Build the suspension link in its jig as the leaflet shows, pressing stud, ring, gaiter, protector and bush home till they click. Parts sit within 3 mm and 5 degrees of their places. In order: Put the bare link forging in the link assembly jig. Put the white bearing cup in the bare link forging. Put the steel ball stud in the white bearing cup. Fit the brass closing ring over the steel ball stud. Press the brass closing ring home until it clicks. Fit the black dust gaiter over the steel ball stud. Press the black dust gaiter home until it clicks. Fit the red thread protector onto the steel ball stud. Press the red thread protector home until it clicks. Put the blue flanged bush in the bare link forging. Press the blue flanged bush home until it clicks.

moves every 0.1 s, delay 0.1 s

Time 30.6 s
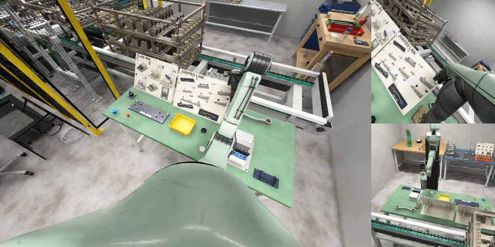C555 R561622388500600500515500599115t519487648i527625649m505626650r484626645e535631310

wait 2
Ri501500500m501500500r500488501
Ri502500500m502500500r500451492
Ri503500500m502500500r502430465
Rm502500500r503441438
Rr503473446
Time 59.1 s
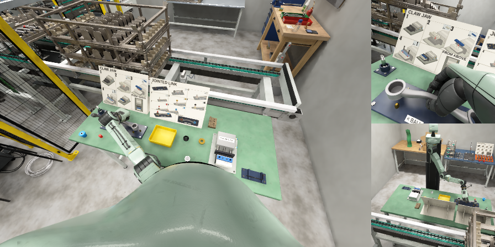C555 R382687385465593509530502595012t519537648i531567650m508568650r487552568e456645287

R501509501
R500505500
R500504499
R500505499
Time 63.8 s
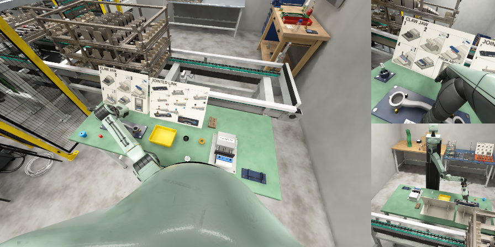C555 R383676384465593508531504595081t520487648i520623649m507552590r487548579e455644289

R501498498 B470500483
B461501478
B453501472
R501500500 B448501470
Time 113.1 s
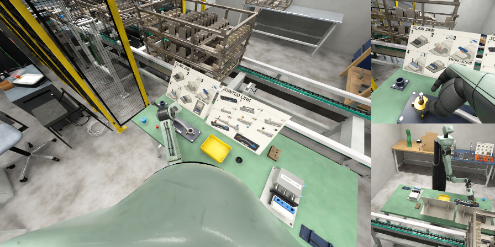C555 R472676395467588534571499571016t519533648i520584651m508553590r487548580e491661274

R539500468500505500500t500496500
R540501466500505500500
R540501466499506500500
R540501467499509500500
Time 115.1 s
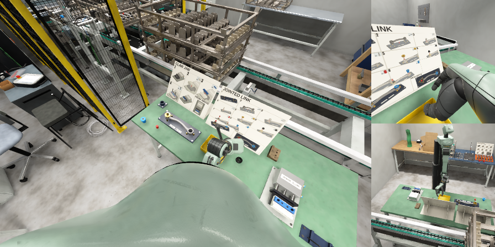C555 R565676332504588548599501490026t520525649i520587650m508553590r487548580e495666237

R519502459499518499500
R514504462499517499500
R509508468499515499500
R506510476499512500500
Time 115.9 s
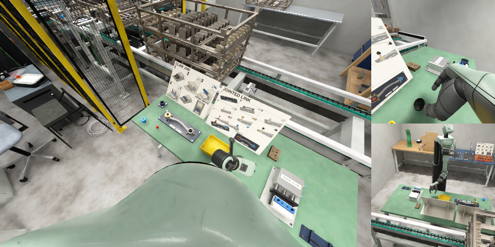C555 R577681306523588542588500452026t520525649i520587650m508553590r487548580e489665228

R500500500
hold
R500501501
R502505505
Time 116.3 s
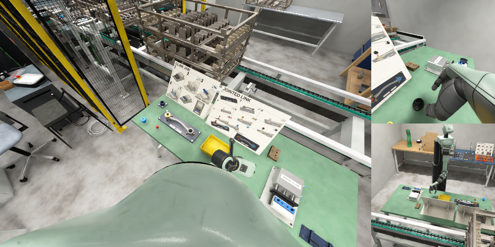C555 R577682306523588541587500451026t520525649i520587650m508553590r487548580e489665229

R505511509
R507518513
R508523515
R508524514500500499500
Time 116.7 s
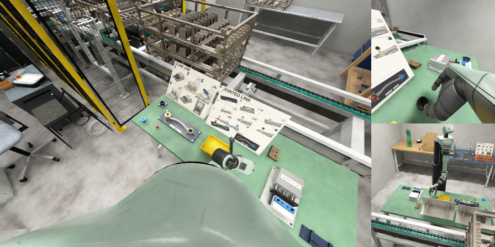C555 R579688311523588541587500451026t520525649i520587650m508553590r487548580e490665231

R506523512
R504518508500500500500
R503512505
R501506503
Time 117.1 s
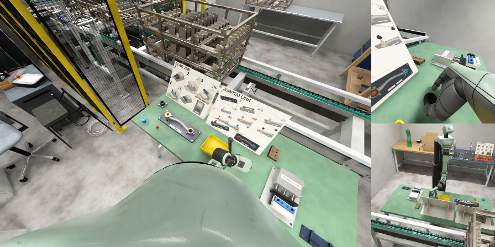C555 R582697315523588541587500451026t520525649i520587650m508553590r487548580e492666233

hold
hold
R500500499t500502500
Rt500506500i500496500
hold
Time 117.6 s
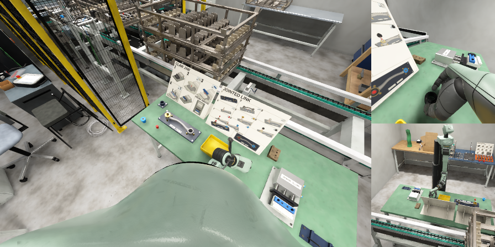C555 R582698316523588541587500451025t520526649i520587650m508553590r487548580e493666234

hold
Rt500504500i500496500
hold
Rt499500500i500499500
Rt500504499i500496499m500500498r500500498
R500499500t500506498i501494498m500499496r500500496
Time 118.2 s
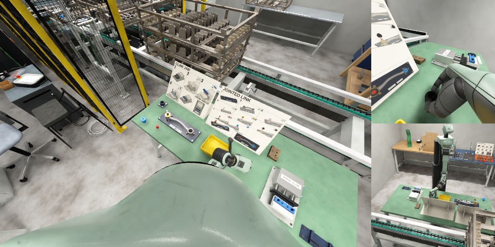C555 R582698316523588541587500451018t520531649i520584650m508553590r487548580e493666234

R500494500i501494499
R500488500t501507499i501493499m500500496r500500496
R500482500m500500496r500500497
R500478501t500502500i500498500m500500496r500500497
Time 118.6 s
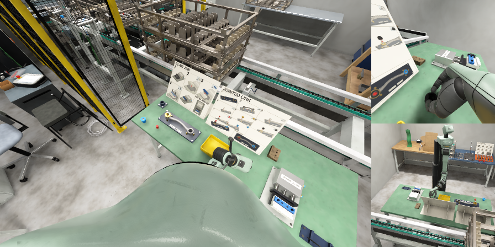C555 R582695315523588541587500451010t520536647i521578649m508552585r487548576e493666234

R500479501t500503500i500498500m500500496r500500497
R500484500t499497501i499503501m500501507r500500506
R500492500t499500501i500500501
Rt499501501
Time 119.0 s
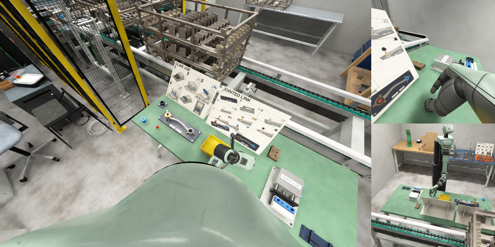C555 R582687316523588541587500451006t520539648i521576649m508552582r487548574e494666236

Rt499503501i500497501
R500500500t500504500i500497500
Rt500505500i500495500
Rt500505500i500495500
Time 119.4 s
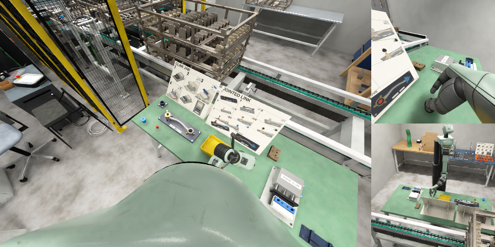C555 R582686316523588541587500451004t519540649i521575650m508553589r487548580e494666237

Rt500504500i501495500
Rt500505500i501495500
Rt500505500i501495500
Rt500495500i500502500
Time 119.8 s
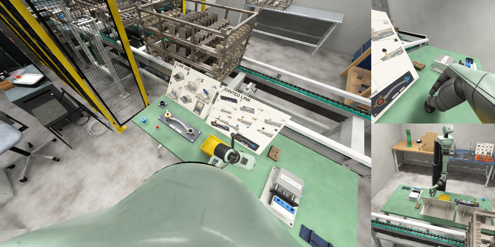C555 R582686316523588541587500451000t520546649i522569650m508553589r487548580e494666237

Rt500490500i499507500
Rt500487500i498511500
Rt500488500i498511500
Rt500489500i498511500
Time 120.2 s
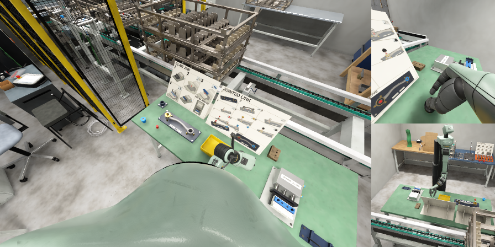C555 R582686316523588541587500451005t519539649i521574650m508553589r487548580e494666237

Rt500489500i499511500
Rt500490500i499510500
hold
hold
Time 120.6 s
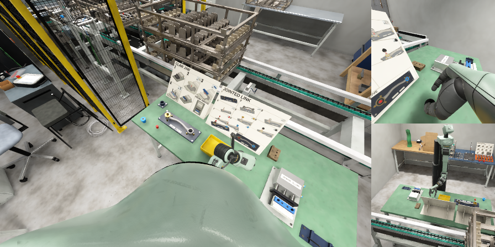C555 R582686316523588541587500451023t519527649i520586650m508553590r487548580e494666237

hold
hold
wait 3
R501508499
R501516499
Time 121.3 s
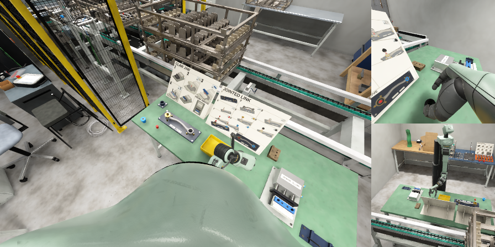C555 R582686316523588541587500451030t519522649i519590650m508553590r487548580e494666237

R501522499
R502525498
R501522498
R500515499
